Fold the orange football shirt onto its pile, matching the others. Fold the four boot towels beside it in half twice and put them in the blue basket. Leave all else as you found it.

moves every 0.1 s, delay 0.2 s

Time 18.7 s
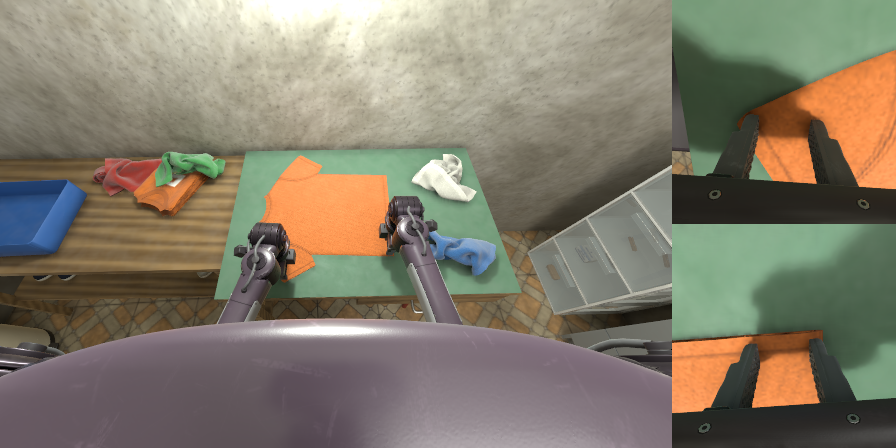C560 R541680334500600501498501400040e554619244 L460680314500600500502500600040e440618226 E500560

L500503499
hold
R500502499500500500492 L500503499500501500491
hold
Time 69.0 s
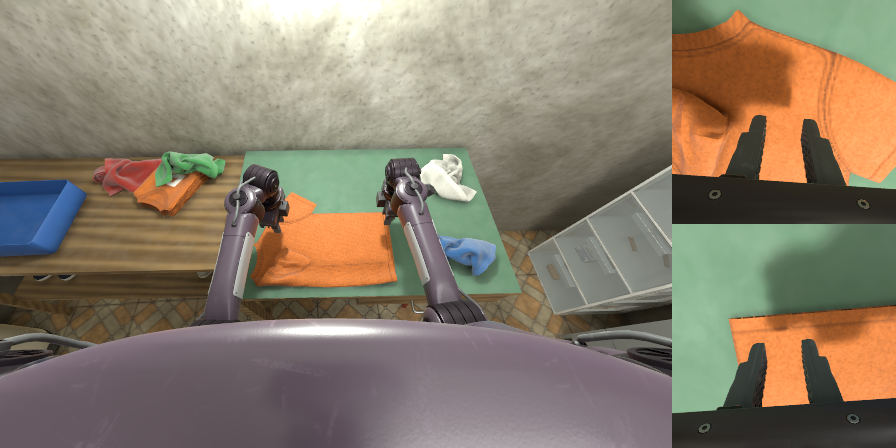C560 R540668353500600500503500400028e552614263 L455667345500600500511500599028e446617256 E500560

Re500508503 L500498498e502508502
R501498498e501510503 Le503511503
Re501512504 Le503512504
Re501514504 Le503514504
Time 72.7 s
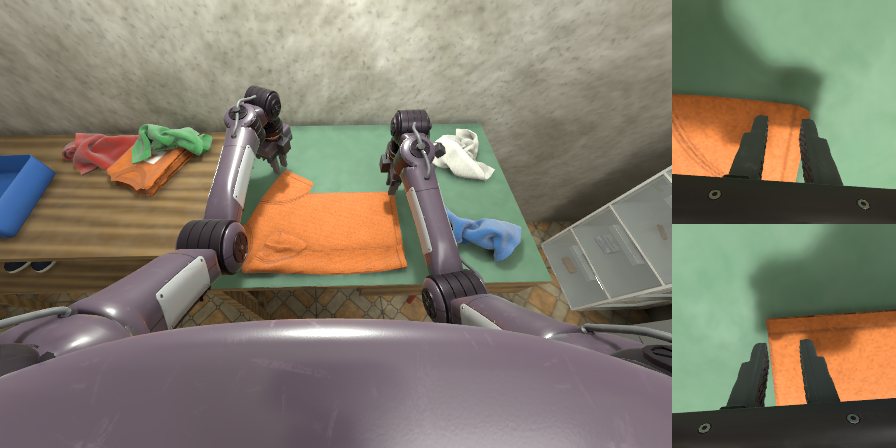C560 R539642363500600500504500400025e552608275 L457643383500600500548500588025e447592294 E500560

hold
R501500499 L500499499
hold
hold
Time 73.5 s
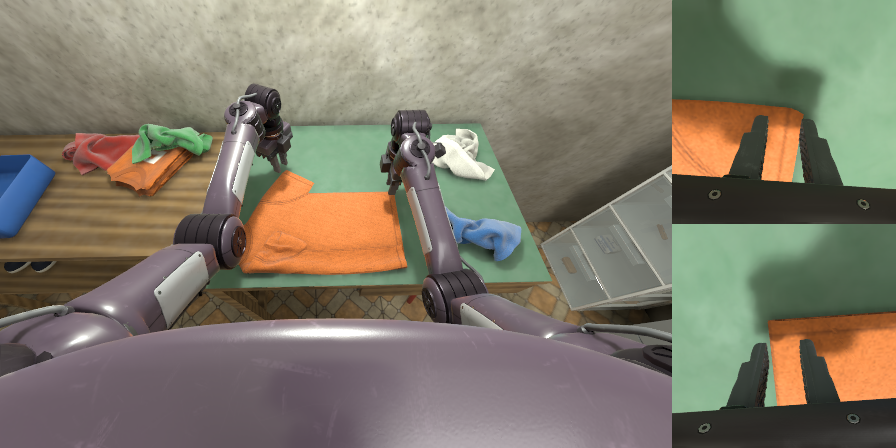C560 R539643363500600500504500400025e552608275 L457643383500600500548500588025e447591294 E500560

R500503499 L501503498
R501507498 L502507498
R501510498 L503510498
R501511498 L503511498501500500500
R501510498 L502510498
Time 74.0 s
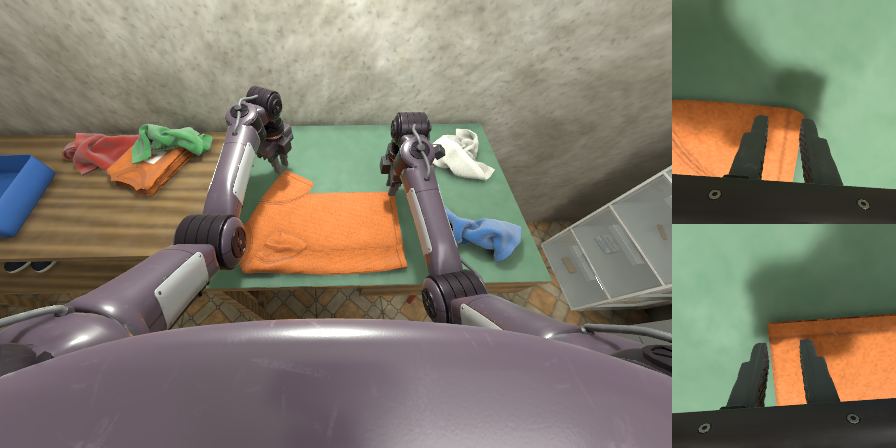C560 R540645363500600500504500400025e552609274 L457645383500600499548500588025e447591294 E500560

R501508498 L502508498
R501504498 L501504498
hold
hold
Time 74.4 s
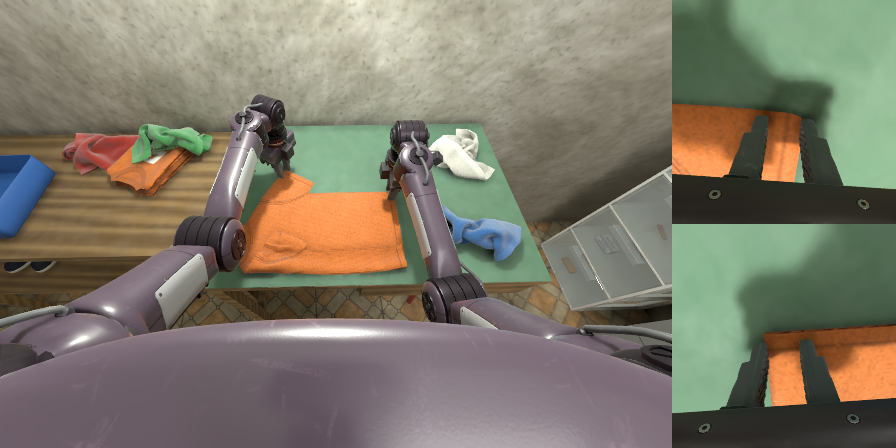C560 R540649362500600500504500400025e552609273 L458650383500600500548500588025e447592294 E500560

hold
hold
hold
R499499499 L500498498
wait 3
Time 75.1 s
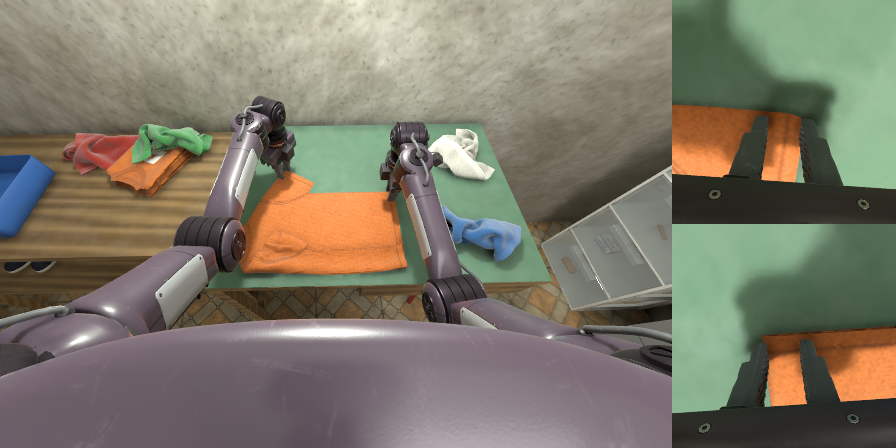C560 R540649362500600500504500400025e552609273 L458649383500600500548500588025e447592293 E500560

hold
R500500499 L500501499
R500501499 L500502499
R500501499 L500503499
R500501499499500500500 L500503498
L500503498
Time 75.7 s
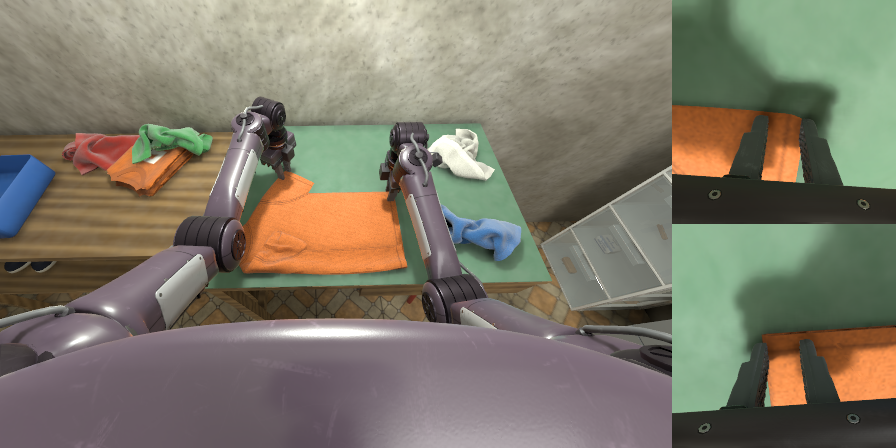C560 R540650362500600500504500400025e552609273 L458650383500600500548500588025e446592294 E500560

R500501499500500500495 L500504498500500500494
R500501498 L499504497
R500501497500500500490 L499504496500500500490
R500502497 L498504495
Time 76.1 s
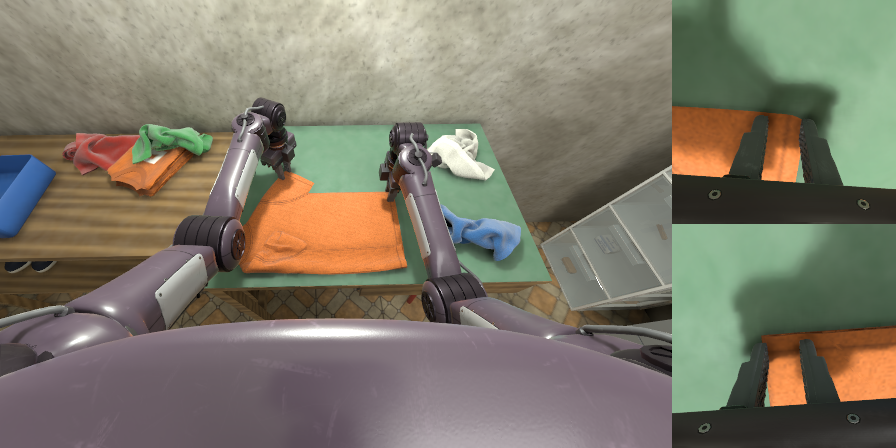C560 R540650362500600500504500400025e551609273 L458651383500600501548499588025e446592294 E500560

R500502496500500499490 L498504494499500500490
R500502496500500499495 L499504495499500500494
R500502496500500500493 L498504495499500501492
R500503496 L498504495
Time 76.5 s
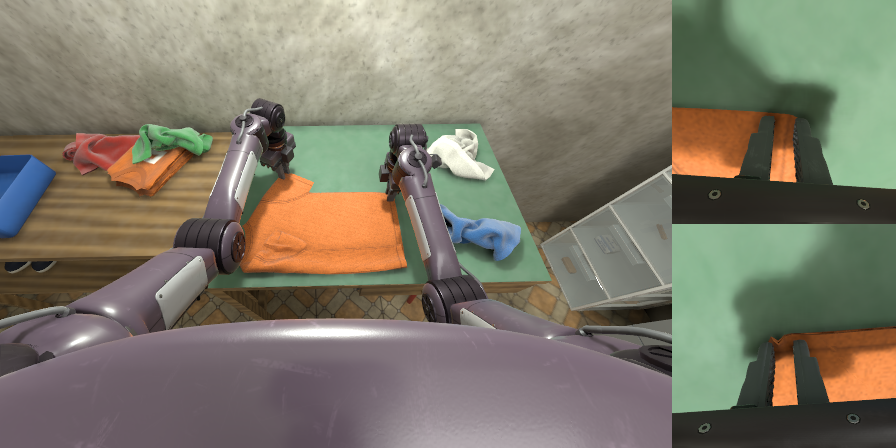C560 R540651361501600500504500400011e552610273 L458651383501600501548499588010e446593293 E500560

R500502496500500500495 L498504494500500500495
R500502496 L498504494
R500502497
R500502497 L499504496
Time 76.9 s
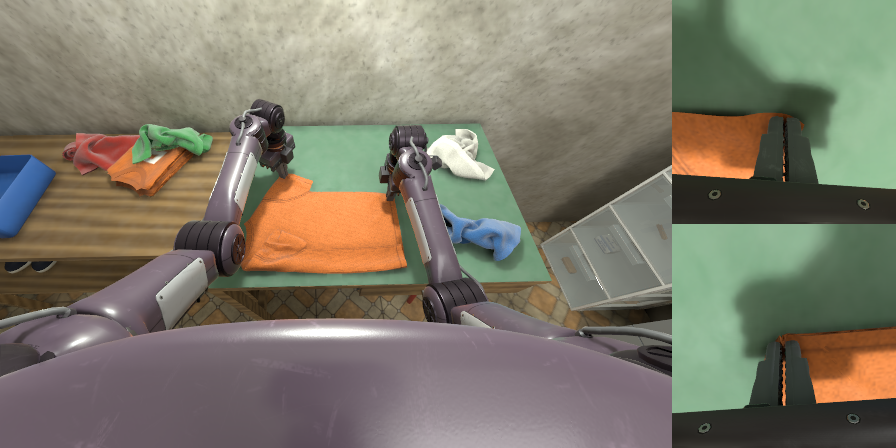C560 R540651360500600500504500400002e552610271 L457651382500600501548499588001e446595292 E500560

hold
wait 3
R500501498500500500500 L499500496500498500500
R500499498502500500500 L499496495501497500500
R500498497503500500500 L500492495502496501500
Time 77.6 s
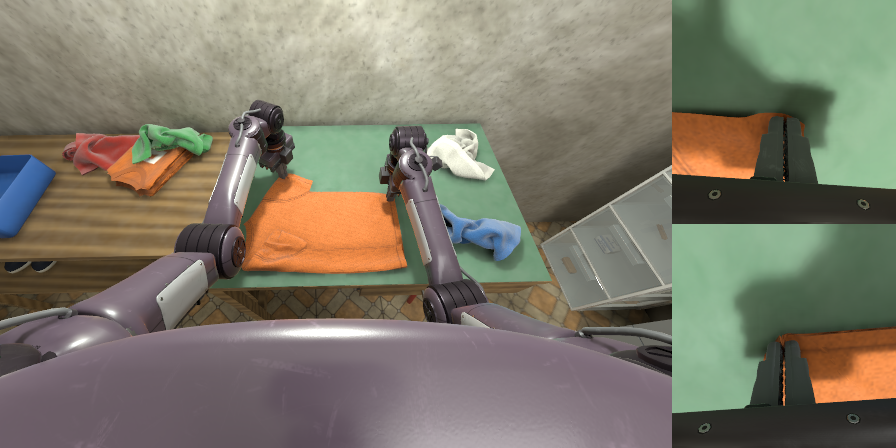C560 R540650360500600500504500400002e552611271 L457651381500600501548499588001e446595291 E500560

R500497497503500500500 L500488496503495501500
R500495498503500501500 L500487495504495500500
R500495497504500501500 L500486493504494500500
R500494497504500500500 L501486491504494500500
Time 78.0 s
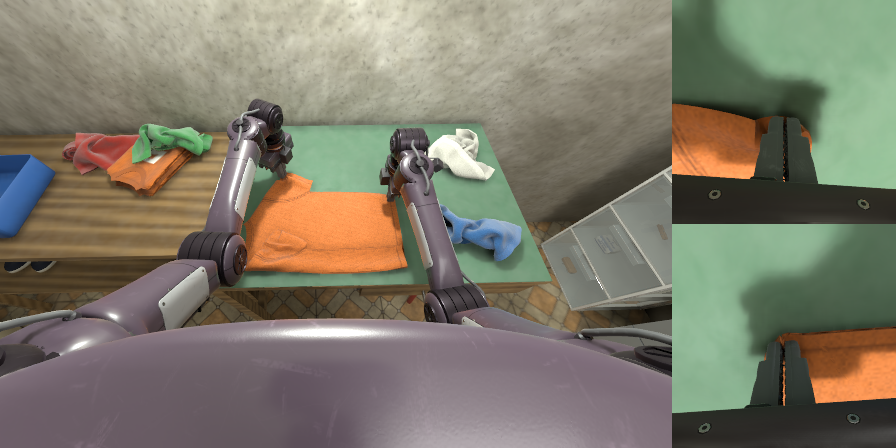C560 R540649359500600505503505400002e553612268 L457646380500600506541495591001e447599287 E500560

R500494497504500500500 L501485490504494500500
R500495496505500500500 L501485489504494500500
R501494495505500500500 L501486487505494500500
R501494494505500500500 L501486484505493500500
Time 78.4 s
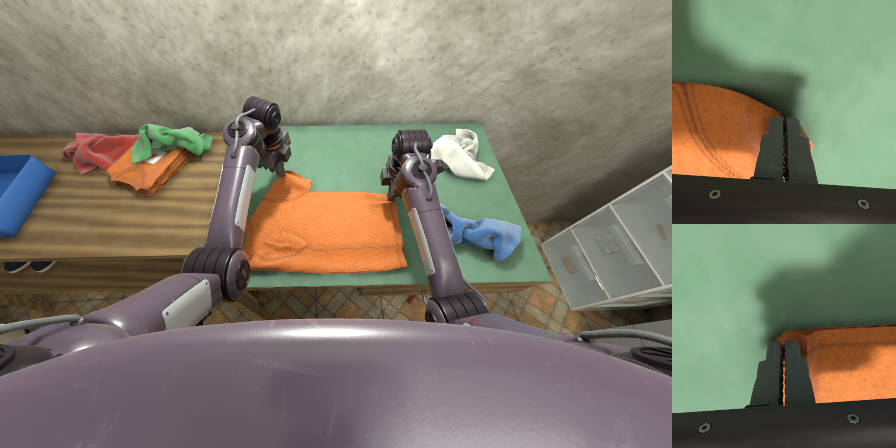C560 R540647358500599510503510401002e553614264 L457641376499599511533490594001e448604282 E500560

R500494493505500500500 L500486481505492500500
R500495493505500500500 L500486479505492500500
R500495493505500500500 L501488479505493500500
L501493487
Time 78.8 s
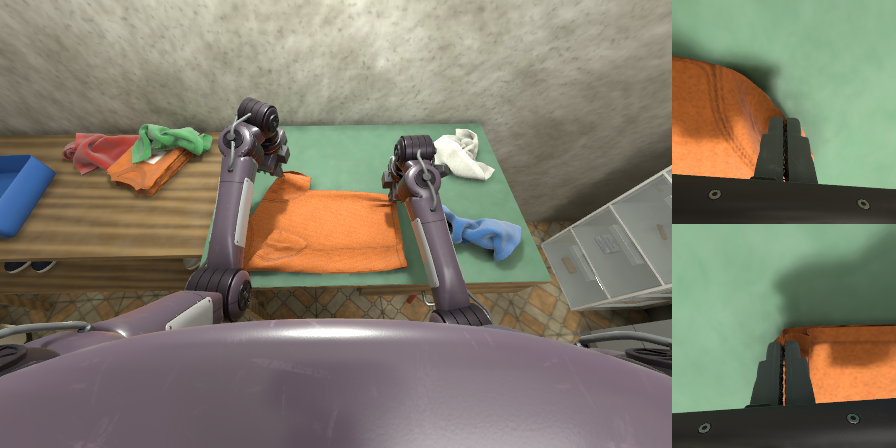C560 R540645356500598518504518402002e555616259 L457635369497598519522482596001e447609273 E500560

R500499498501500500500 L500497495
hold
hold
hold
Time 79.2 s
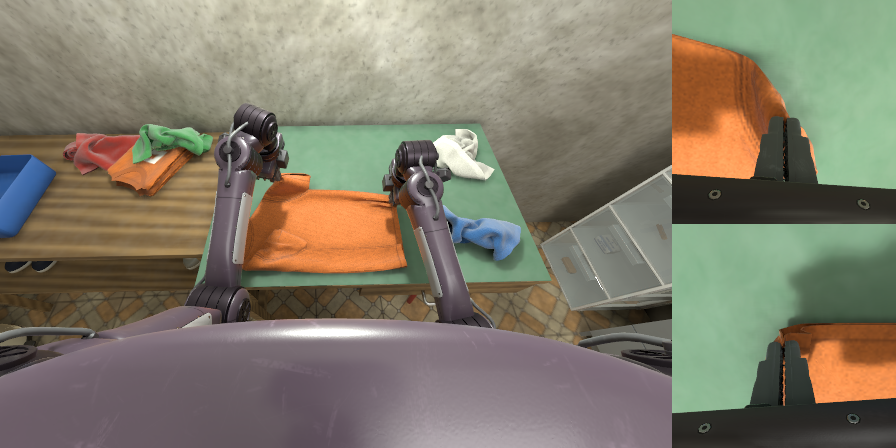C560 R540644355500598521503521402002e556616257 L458632365496597522518479596001e447611270 E500560

hold
hold
L500500499500499500500
R500499499
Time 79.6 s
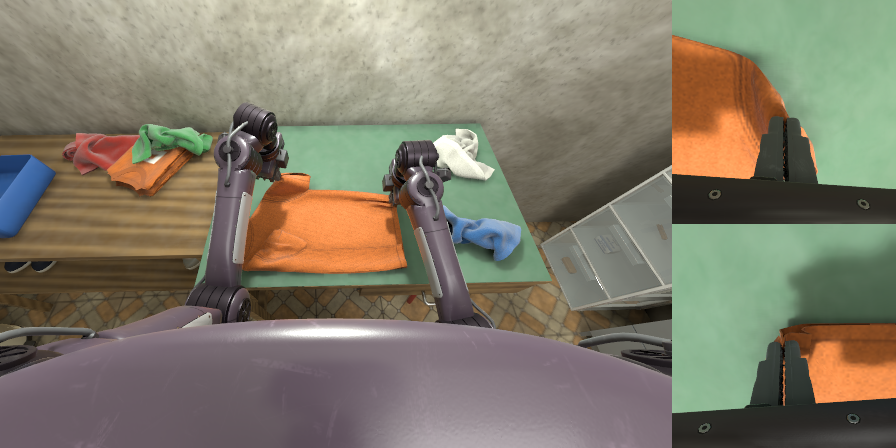C560 R540644355500598521503521402002e556616257 L458632365496597522518479596001e447611270 E500560

hold
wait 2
R501500499
L500500500
R500500499e499495500 Le497495500
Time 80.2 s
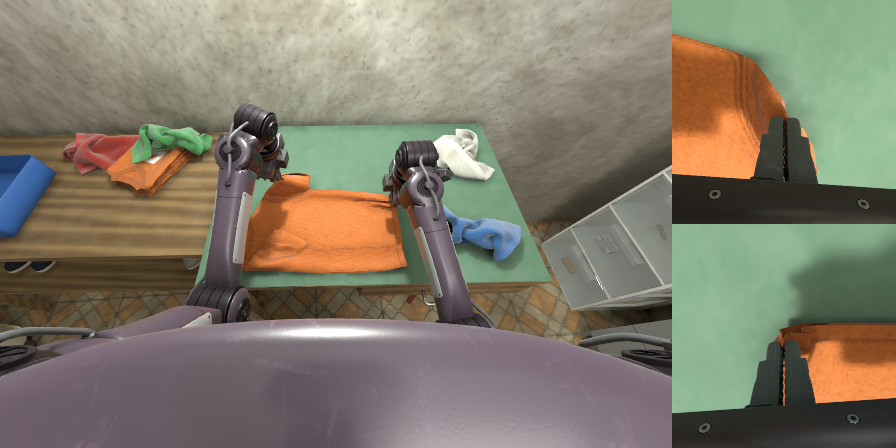C560 R540644355500598521504521402002e556616257 L458632365496597522517479596001e447611270 E500560

Re498490499 Le496491498
Re498487498 Le496488497
Re498485497 Le496486497
Re498483497 Le496484497
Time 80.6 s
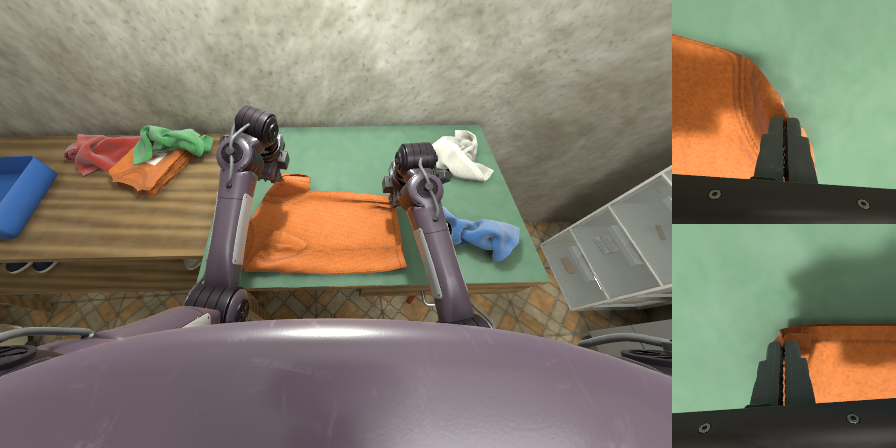C560 R540647355500598521504521402002e555616256 L458635365496597522517479596001e446611269 E500560

Re498482498 Le495482497
Re498481498 Le495481497
Re498480498 L499500499501500500500e495481498
Re497480499 Le495480498
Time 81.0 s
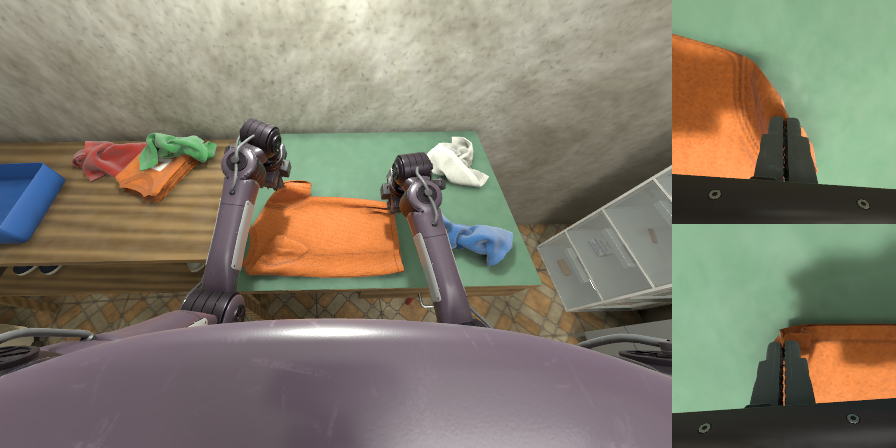C560 R540656355499598521503521402002e555617254 L458644365496598522517479596001e444613267 E500560

Re497480499 Le495480499
Re498481500 Le496481500
Re498483500 Le496483500
Re498485500 L501498499e497485501
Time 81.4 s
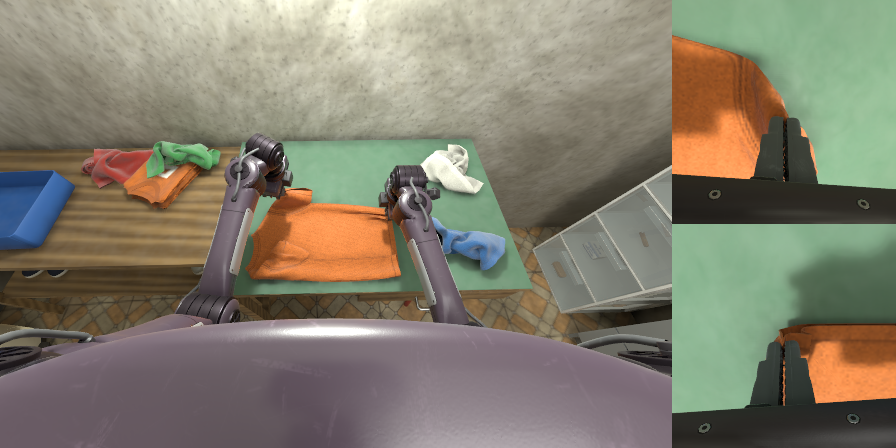C560 R540664355500598521503521402002e554616253 L458652365496597522517479596001e442612266 E500560

Re499487501 Le498487501
R500498499e499490502 Le499490501
Re499493502
hold
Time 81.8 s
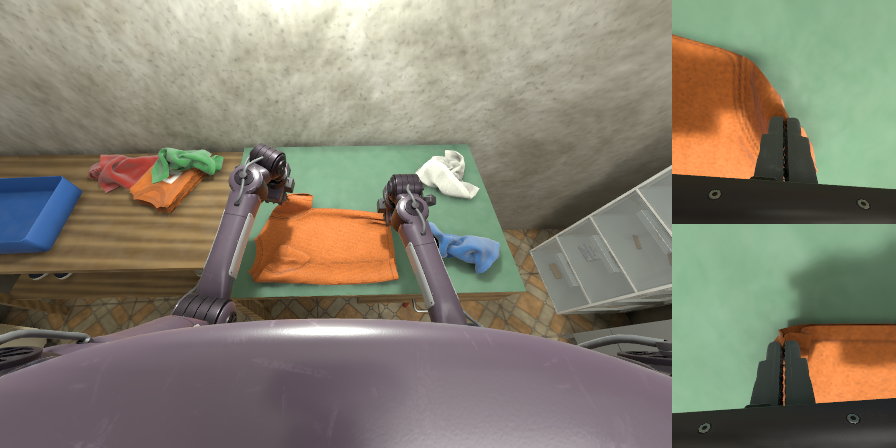C560 R540671355500598521503521402002e554617253 L458658365496597522517479596001e441613265 E500560

hold
hold
hold
hold
R501493496503500500500 L500486489503497501500
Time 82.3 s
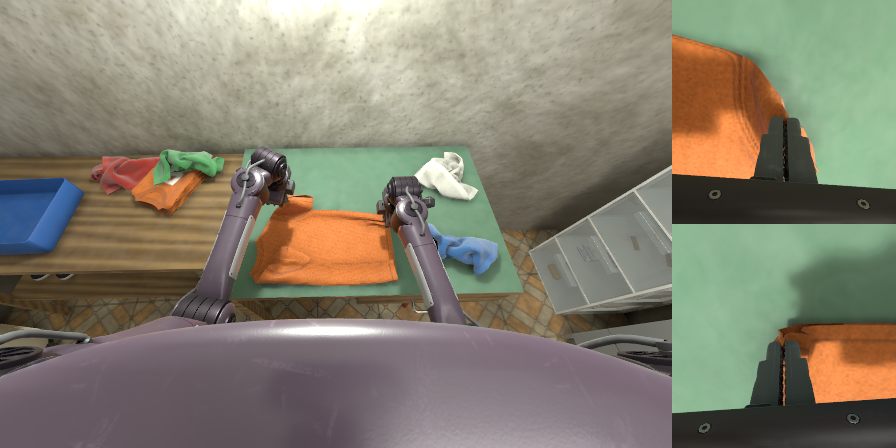C560 R540671355500598521503521402002e553617253 L458660365496597522517479596001e440613265 E500560

R501488494506500500500 L501475479506493501500
R501488491507500501500 L501476473507492500500
R500492490506500501500 L501483470506492500500
R500495490505500500500 L501488470505492500500
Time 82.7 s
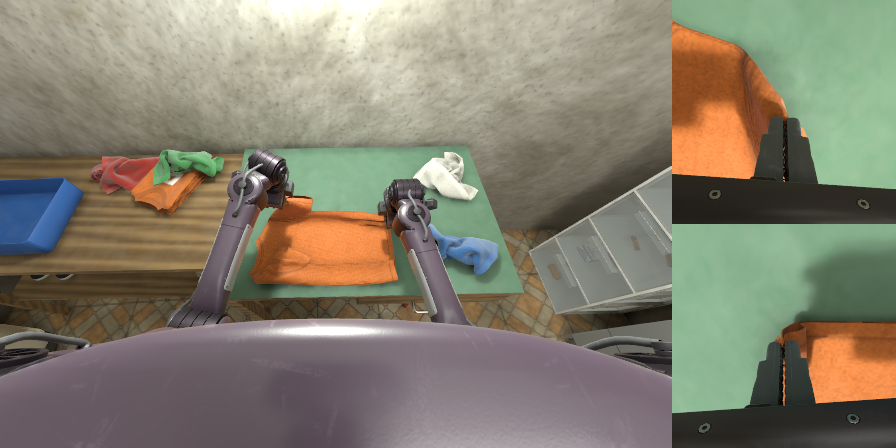C560 R540668352499596529503529404002e555618247 L458651356493595530508471595001e437616257 E500560

R500496491505500500500 L501492471505491500500
R501497491506500500500 L501495470506491500500
R501497489506500500500 L501497469506492500500
R500498489506500500500 L501499469505492500500
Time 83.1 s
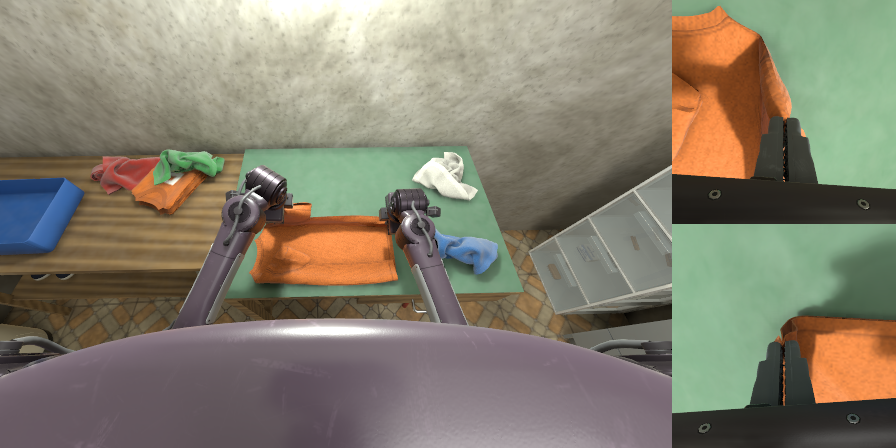C560 R540666348499593537504537407002e557619240 L459648343488592537496463593001e427617245 E500560

R500499490506500500500 L501502470505492501500
R501501491506500500500 L501505472506492501500
R500502492506500501500 L501507474506492500500
R500503492505500501500 L502509476505492499500
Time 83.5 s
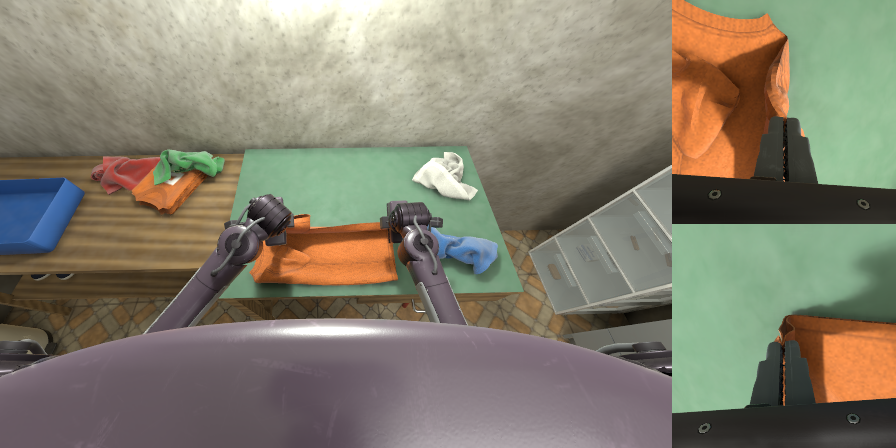C560 R541666344499589545503545411002e559619232 L459650331483589543486454588001e409611241 E500560

R500503492505500500500 L502510477505492500500
R501503493506500500500 L502512479505492500500
R501503493505500500500 L502513481505493500500
R501504494505500500500 L502515482505493500500
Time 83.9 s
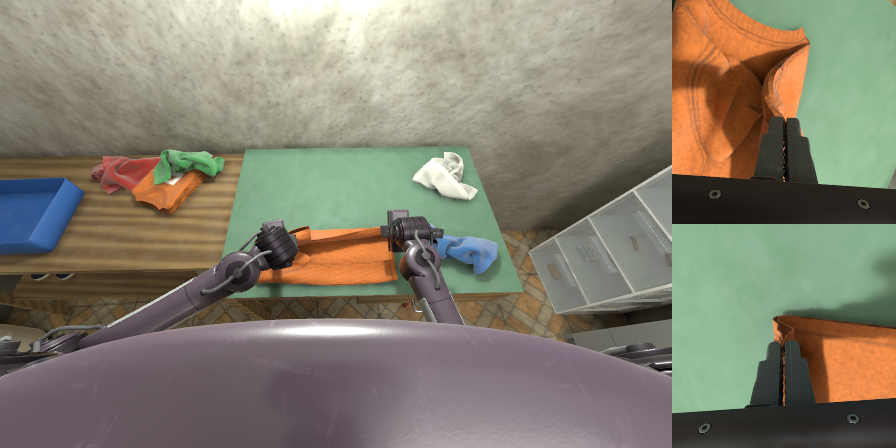C560 R541668342498586551503551414002e561618225 L459654322478585547476448582001e395600250 E500560

R501505495505500500500 L501516484504493500500
R501506495505500501500e497498490 L501517486504494500500
R500505496505500501500 L501517488504494500500
R500505497504500500500 L501516491504494500500
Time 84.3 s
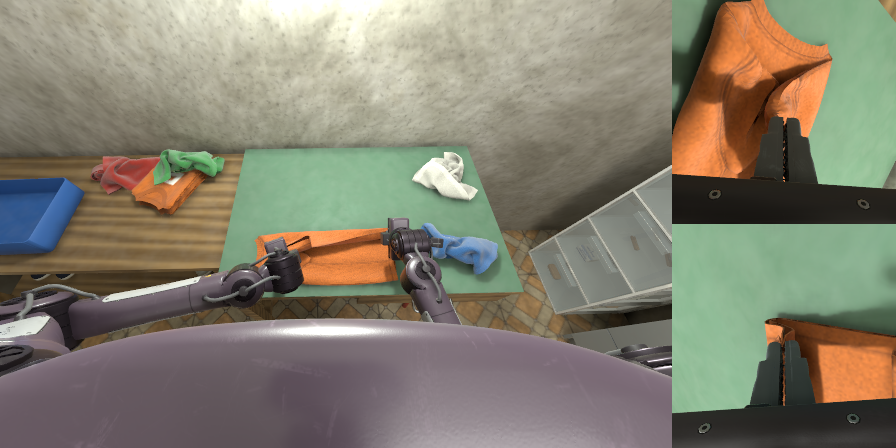C560 R541670340498582557503557418002e562617220 L460661316473582551468442575001e391591264 E500560

R501505498504500500500 L501516492503494500500
R501506498504500500500 L501515494503495500500
R500505498503500500500 L501514495503495500500
R500504498503500500500 L501513497503496500500
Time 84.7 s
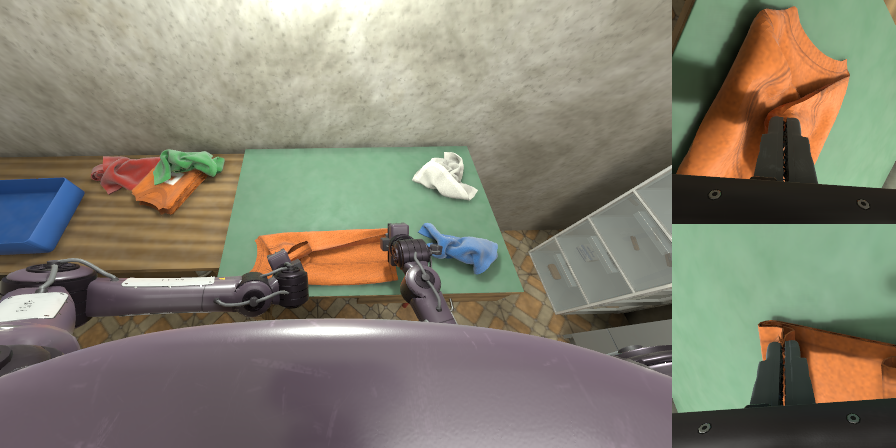C560 R541673339498579562503562421002e562616217 L460668313468579553462438569001e395590272 E500560

R500504499503500500500 L500512498502496500500
R500503499 L500507499
hold
hold
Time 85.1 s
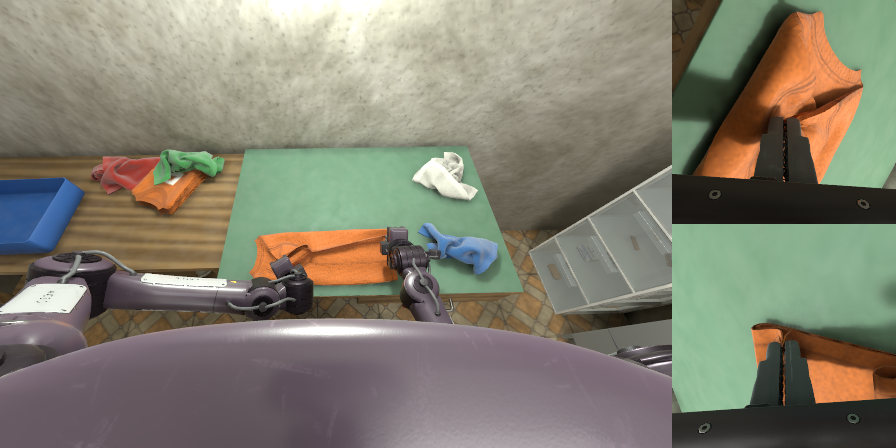C560 R541675339498577564503564424002e562616217 L460673313465577553458436565001e399591275 E500560

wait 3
R501499500 L501500499501500500500
hold
R501500500
hold
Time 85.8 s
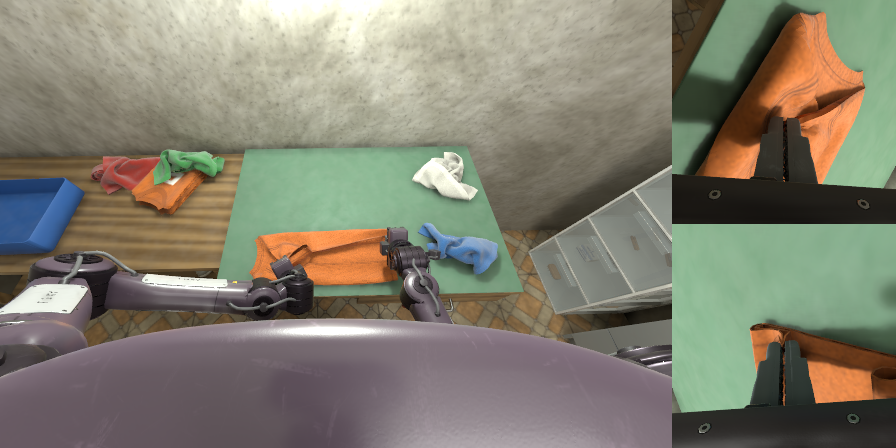C560 R541675339498577564503564423002e562616217 L460673313465577554458436564001e399591276 E500560

hold
hold
R500499498494500500510 L501499498496500497510
R500498496488500500514 L502499497492500495514
R500497496486500500500 L501499496492500495500
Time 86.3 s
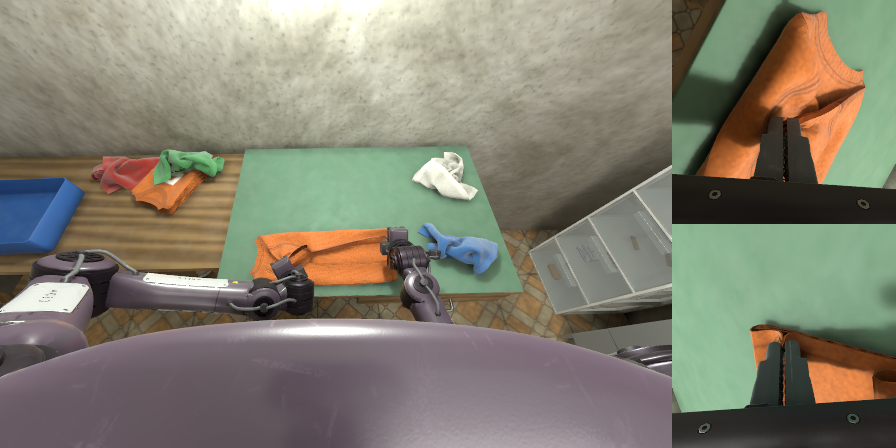C560 R541675338498579561503561421002e562616218 L460673313466579552457438566001e398592273 E500560

R500499496486500500514 L502498496492500494522
R500499497486500499500 L502498497492500494500
R500499496486500499507 L502498497492500495510
R500498496486500500500 L503498497492500495500
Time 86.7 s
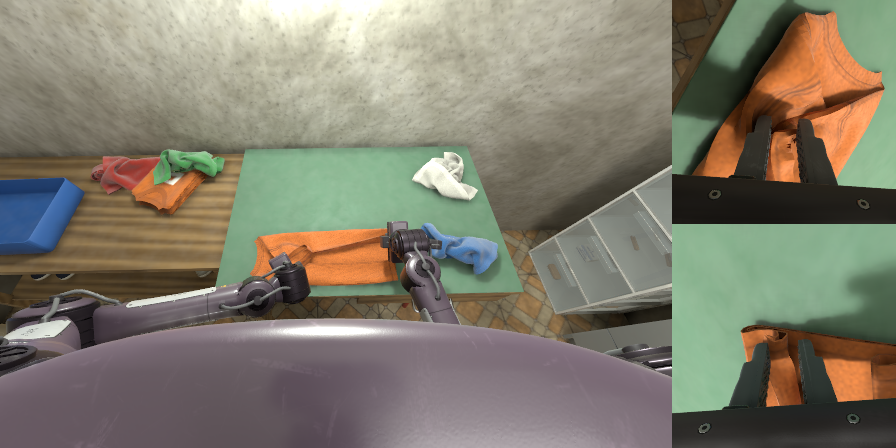C560 R541674337498590543503543410023e560618225 L461673311474587541453451573023e396599255 E500560

R501499495487500500500 L502499496493500495500
R501499493492500500500 L502499494496500497500
R501499490497500500500 L504499492
R500500488 L506499491
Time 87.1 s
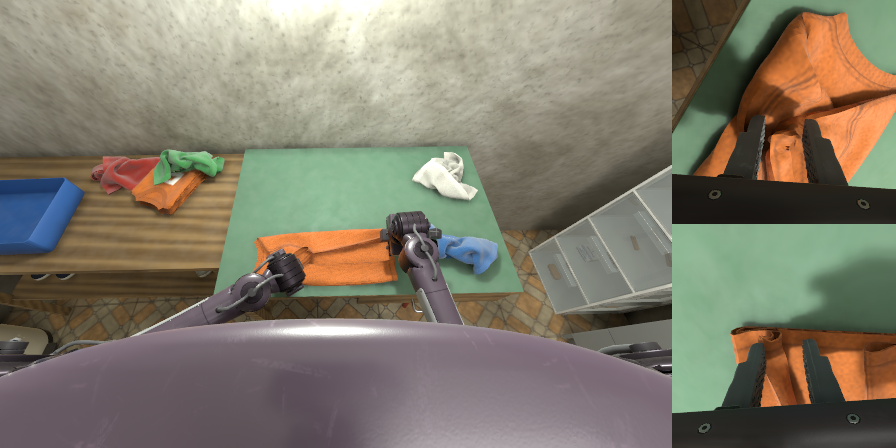C560 R541674335499596527503527404030e558619231 L462672309480593531450463578030e401606240 E500560

R501500488 L506500490
R501500489 L506500490
R501500489 L506500490
R500500488 L506500491
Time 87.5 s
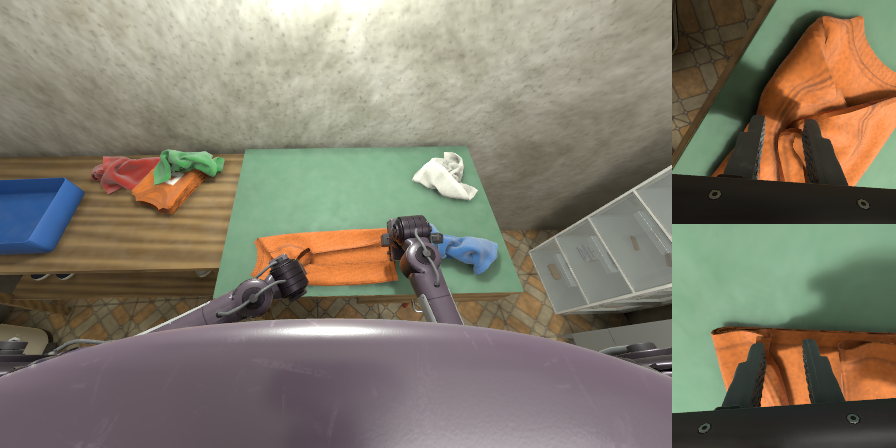C560 R541674330499597526503526404030e559618227 L465673305480593532450462578030e399605243 E500560

R500499489499500500500 L505499491499500499500
R501494492496500500500 L500495493497502498500
R501490495493500499500 L494490496495504498500
R500487497492500499500 L490488498494505498500
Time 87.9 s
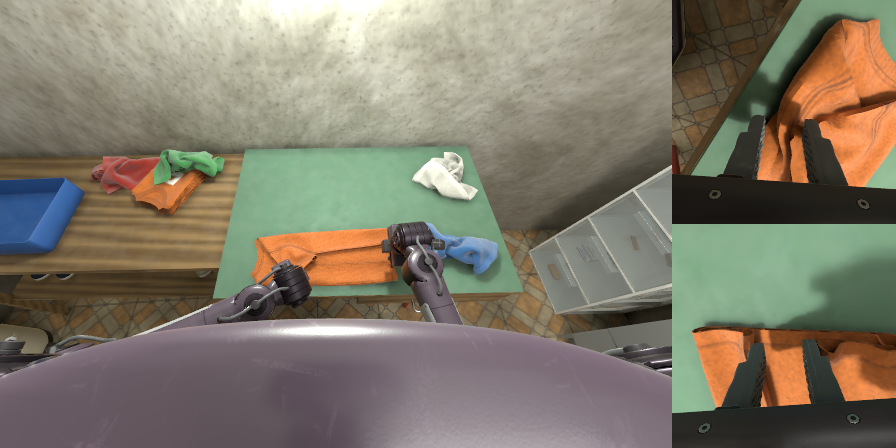C560 R541673326499597523503523403030e560618224 L466672302481594530450465579030e399605241 E500560

R500487497492500500500 L489487498494505498500
R500487497492500500500 L489487497494505498500
R500488496491500500500 L489487498494504498500
R501488496491500500500 L489488498494504498500
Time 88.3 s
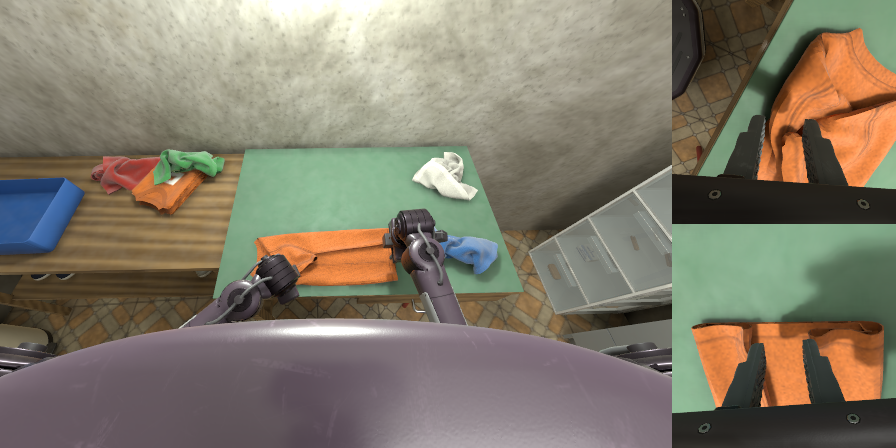C560 R541667325500600510504510401030e559619230 L461666301488597521456476587030e407609223 E500560

R501488497492500500500 L490489498494504498500
R500492498 L494493498496503499500
L498497499
hold
